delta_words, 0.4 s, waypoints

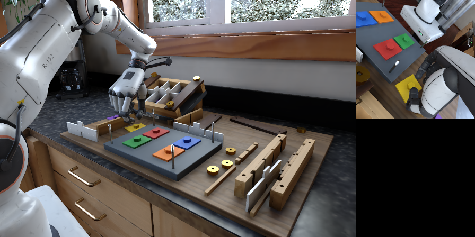R -166 291 817, 0 100 0, -38 0 -93, 13, tips 24 42 155, 25 91 156, 9 62 105, -14 57 94, -30 55 85. Base. Camera 334, -1 33 94, 100 3 0

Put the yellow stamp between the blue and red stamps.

R down 22 tipaway 0 close 1t500500500i500500500m500500499l500500500 B500500500
